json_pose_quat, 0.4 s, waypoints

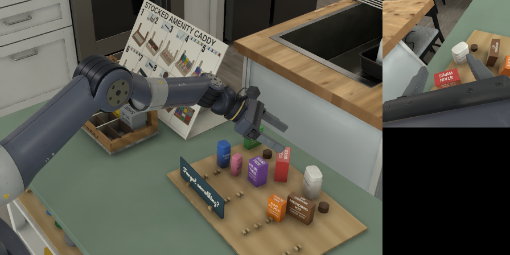R 828 -83 142, 54 -67 -51, -78 -62 0, 79. Base. Camera -37 -793 963, 51 63 -59, 78 -63 0
{"arm": {"position": [0.828, -0.083, 0.142], "rotation": [0.215, 0.782, -0.376, 0.448], "gripper": 0.079}, "base": [0.000, 0.000, 0.000]}

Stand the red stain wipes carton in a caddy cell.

{"arm": {"position": [0.850, -0.087, 0.112], "rotation": [0.216, 0.781, -0.377, 0.448]}}
